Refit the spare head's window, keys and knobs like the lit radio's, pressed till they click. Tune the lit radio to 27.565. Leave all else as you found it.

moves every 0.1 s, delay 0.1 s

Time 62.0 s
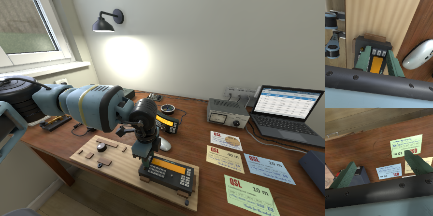C532 R596565264500600500405500532110e637534203 L487600312499600500534500594036e412532311

L500498500
L500494500
L500493500
L500496500
hold
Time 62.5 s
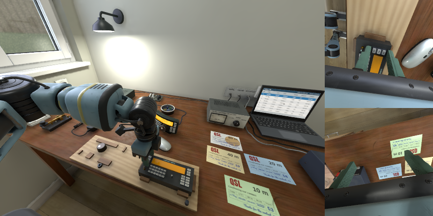C532 R596565264500600500405500532110e637534203 L487598312499600500534500594036e411531310

hold
L500500500500501499473
hold
L500500500500500500500
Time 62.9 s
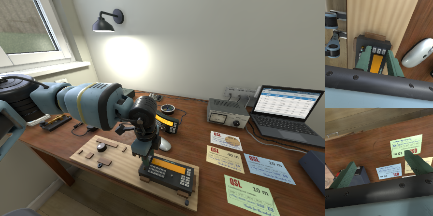C532 R596565264500600500405500532110e636534203 L487598312500600500534500594028e411531310

hold
hold
L500502499
L500504499501500499500
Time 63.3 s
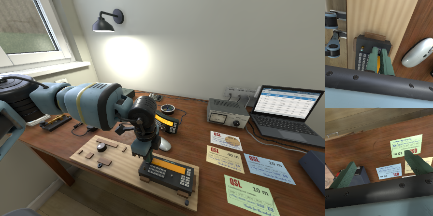C532 R596565264500600500405500532110e637534203 L487598312500600500534500594008e411531310

L500506500
L500507500
L500510500
L500513500
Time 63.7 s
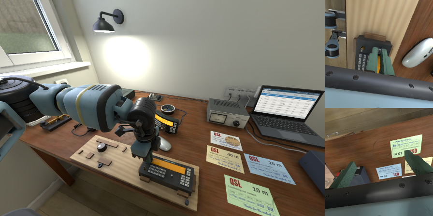C532 R596565264500600500405500532110e637534204 L487599312501600501534499594008e411532310

L500515500
L500517500e502504501
hold
hold
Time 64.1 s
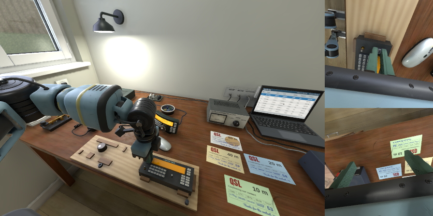C532 R596564264500600500405500532110e637535204 L487599313501600501534498594008e411532311

hold
L500512500
L500506500
L500500500
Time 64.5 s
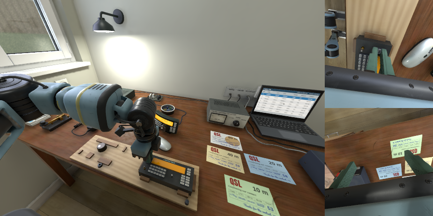C532 R596564264500600500405500532110e637534204 L487599312500600501534499594008e411531310

L500495500
L500494500
hold
hold
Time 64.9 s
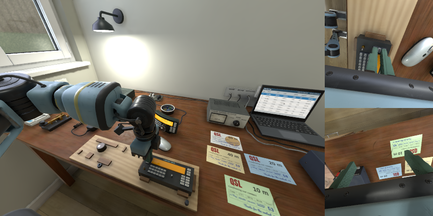C532 R596564264500600500405500532110e637534203 L487597312500600501534499594008e411530310

hold
L494496500500501500517
L487491499500504500500
L480492499500512500500
L475496498500520501500
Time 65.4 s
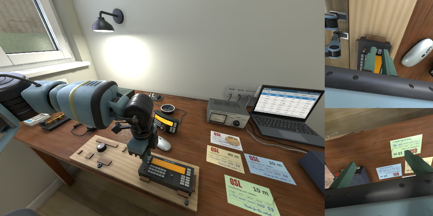C532 R596564264500600500405500532110e636534203 L484595312501600501537499593022e408530309

L470499498500527501500
L465500498500532500500e465504483
L462500498500534500500
L462499497500535501500
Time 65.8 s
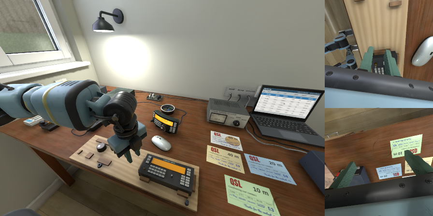C532 R596564264500600500405500532110e636534203 L471594311500600501569499572025e395531303

L462500497500536501500
L462501498500535501500
L461501498500535501500e468507472
L462501497500534501500
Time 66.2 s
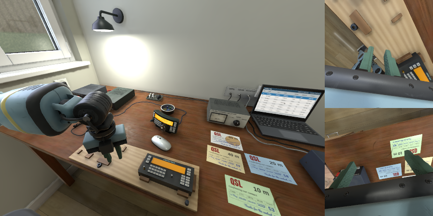C532 R596563264500600500405500532110e636534203 L455593310500600501596500528025e380535293

L467504498500531501500
L472508498500528501500
L481512499500519500500
L490513500500510500500
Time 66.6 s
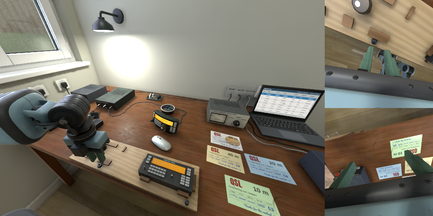C532 R596564264500600500405500532110e637534203 L440596309500600501598500481025e368540281

L497509500
L500503500500501501500
hold
L500500500500500500500
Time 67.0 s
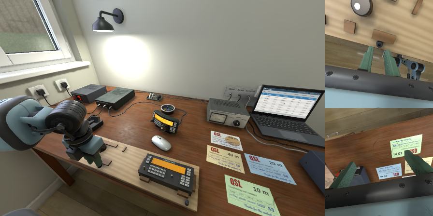C532 R596564264500600500405500532110e636534203 L438599308500600500596501472025e367542279

L500501500
L499509500
L499517500
L500518500499500499500
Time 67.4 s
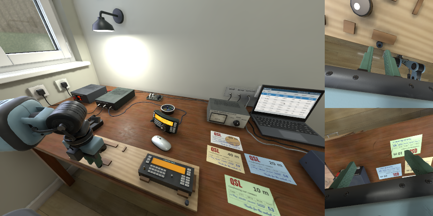C532 R596564264500600500405500532110e636534203 L437601309499600500596501472025e367542279

L500513500
L500506501
L500502500
hold
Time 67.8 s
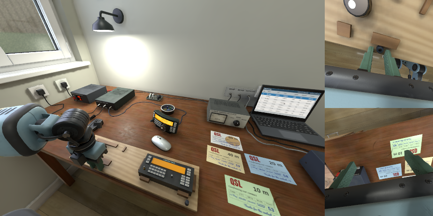C532 R596564264500600500405500532110e637534203 L437606309500600499596500472025e367544279

L500500500
L500500500500500500496
hold
L500500500500500500496
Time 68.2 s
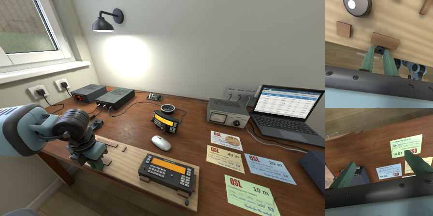C532 R596564264500600500405500532110e636534203 L437607309500600500596500472021e367544279

hold
L500500500500500500496
hold
L500500500500500500496
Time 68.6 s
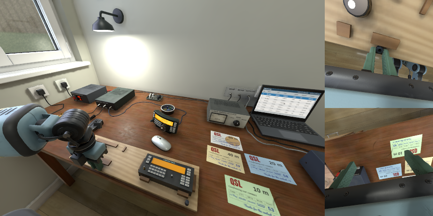C532 R596564264500600500405500532110e636534203 L437607309500600500596500472016e367544279

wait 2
L501489500500504500500
L503478500500510500500
L514471498500519500500
L527470496500526501500e519482522
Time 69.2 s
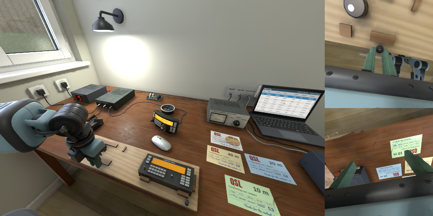C532 R596564264500600500405500532110e637534203 L439600308500600500593499462016e367543280

L540479495500531501500e529479532
L550490494500533500500e540482538
L554497493500534500500e546487539
L553500493500533500500e548489535
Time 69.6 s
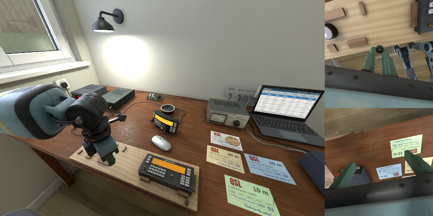C532 R596564264500600500405500532110e636534203 L457593306499600500565500424016e379535292

L550501493500532500500e548491530
L545501494500528499500e545494523
L535502496500520499500
L523503497500513500500
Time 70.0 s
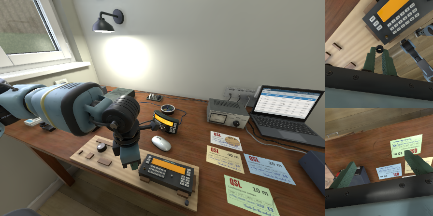C532 R596565264500600500405500532110e636534203 L478594304499600500526500403016e400531306

L511501498500506500500
L503501499
hold
hold
hold
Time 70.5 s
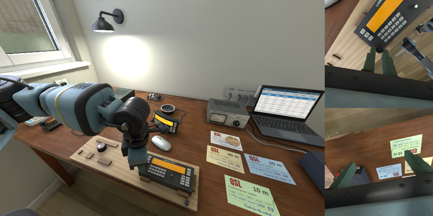C532 R596564264500600500405500532110e637534203 L482594303499600500518500402016e406532309

hold
L500501501499500499500
L499503501
L499505501
L500506500
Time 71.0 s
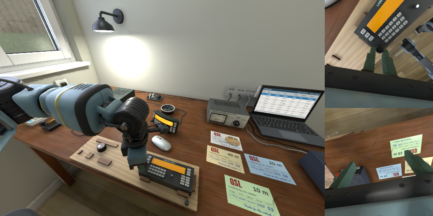C532 R596564264500600500405500532110e637534203 L482595303500600499518499402016e406532308

L500507500
L500508500
L500508500
L500506500
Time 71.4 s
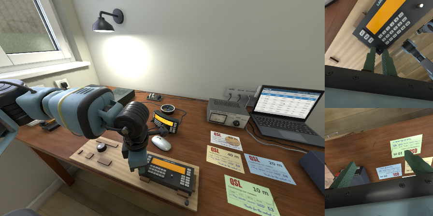C532 R596564264500600500405500532110e637534203 L482598303500600499518499402016e406534309

L500504500
hold
hold
L500501500500500500510
L500501500500500500505
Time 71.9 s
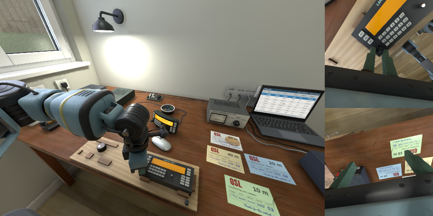C532 R596564264500600500405500532110e637534203 L482599303500600499518499402016e406535309

hold
hold
L500497500
L500494500
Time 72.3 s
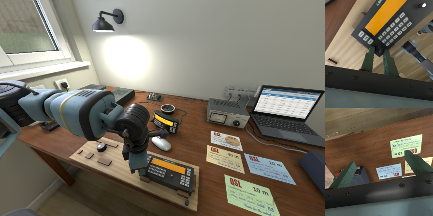C532 R596564264500600500405500532110e637534203 L482600303500600499518499402021e406535309

L502493501
L505495502
L506498501501500500500
hold
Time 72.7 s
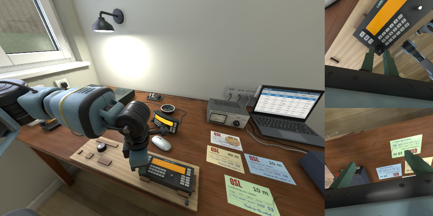C532 R596564264500600500405500532110e637534203 L483597304500600499518499402021e407534309

hold
hold
L500500500500500500488
hold
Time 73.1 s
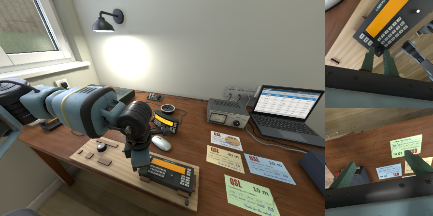C532 R596564264500600500405500532110e637534203 L484597303500600500518500402020e408534309

hold
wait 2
L500502501
L500505501
L500507500
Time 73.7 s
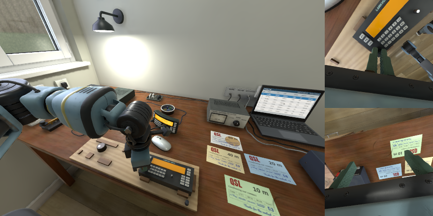C532 R596564264500600500405500532110e637534203 L484597304500600500518500402008e408534310

L500509500
L500512500
L499514500
L499516500
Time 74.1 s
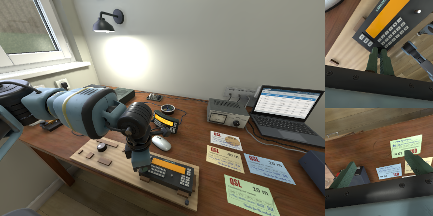C532 R596564264500600500405500532110e637534204 L484598304500600501518501402008e408534310

L499517500
hold
hold
L499520500e502504502
Re500501501 L499521500e502506502
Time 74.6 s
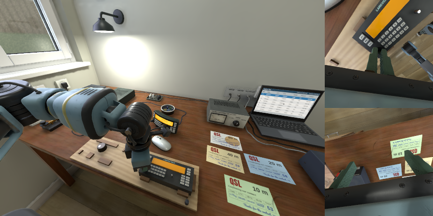C532 R596564264500600501405500532110e637534204 L484598304501600501518501402008e408534310

hold
hold
hold
hold
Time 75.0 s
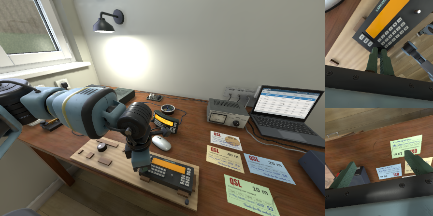C532 R596564264500600501405500532110e637535204 L484598304501600501518501402008e408534310

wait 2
L499513500
L499504500
L499495500
L500488500
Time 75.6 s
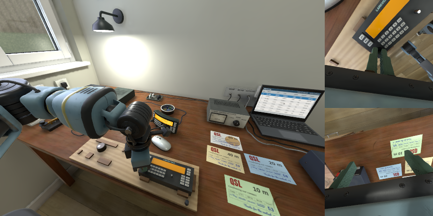C533 R596564264500600500405500532110e636534203 L484597303500600500518500402008e408533309

L500489499
hold
hold
L500500501
L499499501500501500539
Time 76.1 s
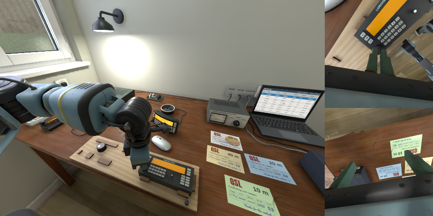C532 R596564264500600500405500532110e637534203 L484594303500600500518500402008e407532309

L492498504500504500500
L483498509500508500500
L473498514500515500500e474503489
L465499518500523500500e466504484
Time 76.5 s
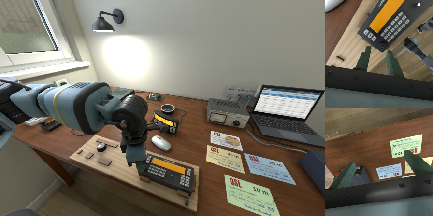C532 R596564264500600500405500532110e636534204 L480594305500600500512500401042e403533308

L459500521500528500500e461507480
L457501523500530500500e462509478
L456500524501532500500
L455500523500532501500
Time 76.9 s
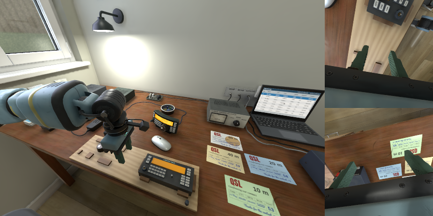C533 R596564264500600500405500532110e637534203 L463593314501600500473500404047e388535299

L455500523500531501500
L456501523500531501500
L458503522501530501500
L463504519501527500500
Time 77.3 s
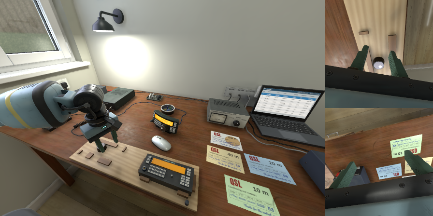C532 R596564264500600500405500532110e637534203 L444594324500600500432500426047e375540290

L473508514500521500500
L483511509500514501500
L492509505500507501500
Le499497500
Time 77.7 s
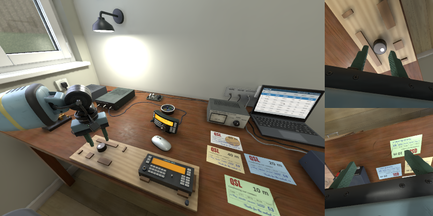C532 R596564264500600500405500532110e637534203 L431597331500600500413500451047e370543284

hold
hold
L501504499500507500500
L501508498500513500500
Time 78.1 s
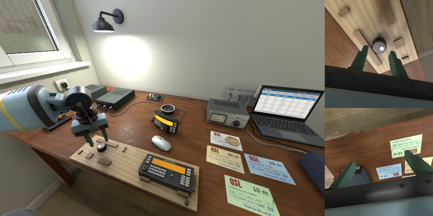C532 R596564264500600500405500532110e637535204 L431598331500600500412500453047e370542284

L500512499500512500500
L500513499500509500500
L500513500
L500511500
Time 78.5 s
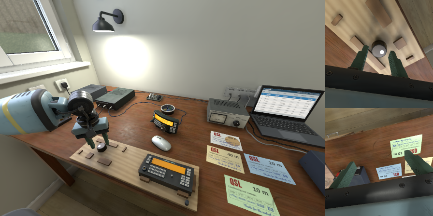C532 R596564264500600500405500532110e637535204 L431602331500600500405500468047e370543284

hold
hold
L500500500
hold
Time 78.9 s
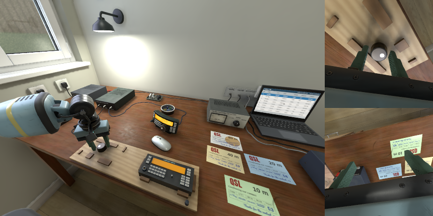C532 R596564264500600500405500532110e637535204 L431605331500600500405500469047e370544284

L500500500500500500496
hold
L500500500500500500496
hold
L500500500500500500496
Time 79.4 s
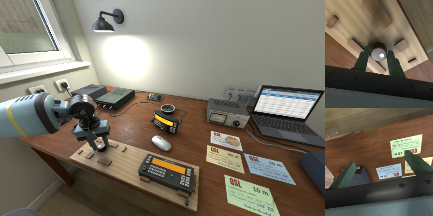C532 R596564264500600500405500532110e637535204 L431605331500600500405500469039e370544284

hold
L500500500500500500496
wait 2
L500489500
L502478499
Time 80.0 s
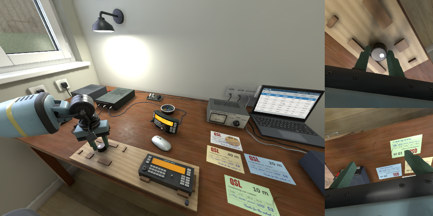C532 R596564264500600500405500532110e637535203 L431605330500600500405500469038e370544284

L510470496500501500500
L520468491500502500500
Re500500500 L532476486500503500500e514487514
L541488481e519488519
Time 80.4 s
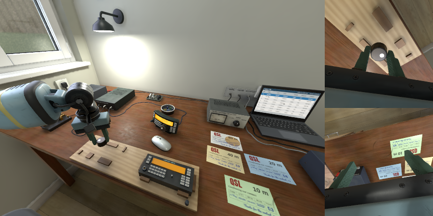C532 R596564264500600500405500532110e637535204 L437592328500600501404500471038e372541286

L546496479500502500500e523490522
L547500479500502500500e528490524
L547500479500502500500
L547500479500503500500
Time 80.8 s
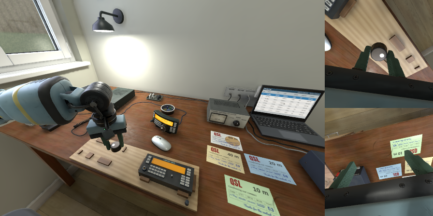C532 R596564264500600500405500532110e637535204 L457590319499600501403500474038e382536295

L547500479
L547500479499502499500
L547500478500502499500e543490519
L546500479500503500500
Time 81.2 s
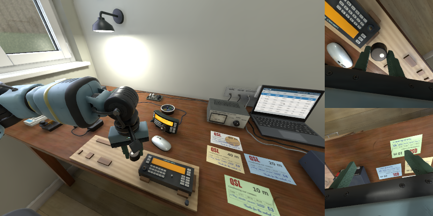C532 R596564264500600500405500532110e637535204 L477590310500600500403500477038e398534305

L546500479
L546500479500502499500
L543501481500502499500
L538502483500502499500e540497505
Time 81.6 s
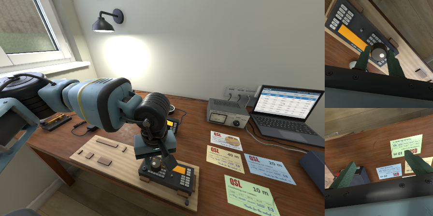C533 R596564264500600500405500532110e637535204 L497590301500600501402500481038e419531312

L527506488e529497502
L516509493500501500500
L507506497
L502502499
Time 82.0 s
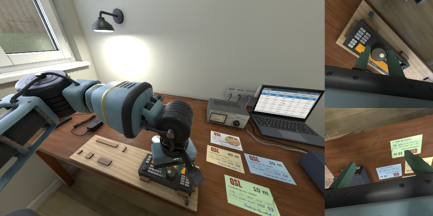C532 R596564264500600500405500532110e636535204 L507593296500600501402500482038e433530313

hold
L500500500
hold
L500501501
L500502502499500500500
L500503502
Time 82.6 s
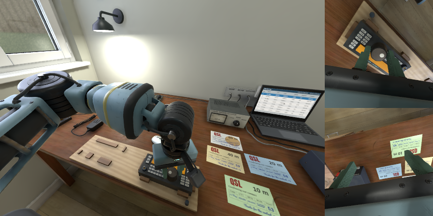C532 R596564264500600500405500532110e637535204 L508593296500600500402500483038e434530314

L500504501
L500505500
L500506500
L500506500
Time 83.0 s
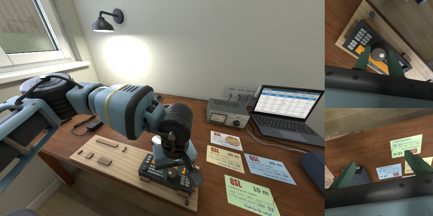C532 R596564264500600500405500532110e637535204 L508595297500600500402500482038e433532314

L500505500
hold
hold
L500501500500500500510
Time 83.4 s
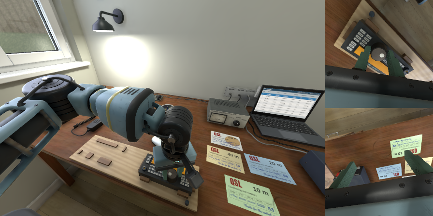C532 R596564264500600500405500532110e637535204 L508597297500600500402500482038e434533314

L500501500500500500505
hold
hold
L500499500
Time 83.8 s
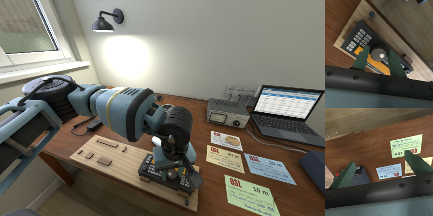C532 R596564264500600500405500532110e637535204 L508597297500600500402500482043e434533314

L500493500
L500487500
L500491501
L500497501
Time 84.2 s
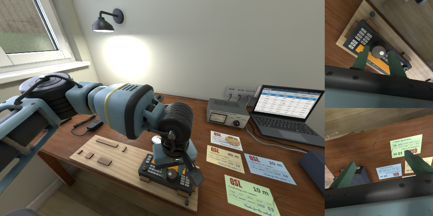C532 R596564264500600500405500532110e637535204 L508594297500600500402500482043e433531314

hold
hold
L500500500500500500467
hold
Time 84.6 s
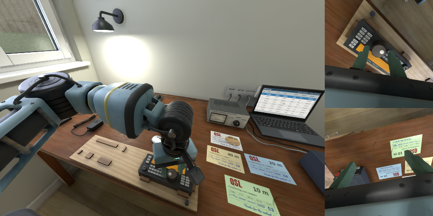C532 R596564264500600500405500532110e637535204 L508594297500600500402500482041e433531314

hold
hold
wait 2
L500501500
L500503500501500500500
